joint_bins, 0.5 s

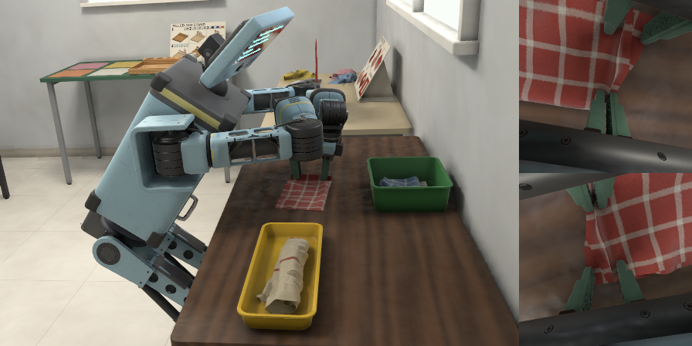R joints 127 -7 -88 101 87 -98 115, 371 102 20, 12 -9 -99, -14 -99 7, 32. L joints 123 26 -85 105 96 -97 -108, 458 82 15, -13 2 -99, 14 99 0, 5. Torso joints 274. Base. Camera 479 -1534 645, -13 93 -35, 99 12 -6

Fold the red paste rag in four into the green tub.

126 129 126 128 126 129 128 75 128 128 128 128 128 128 128 10 128 128 128 128
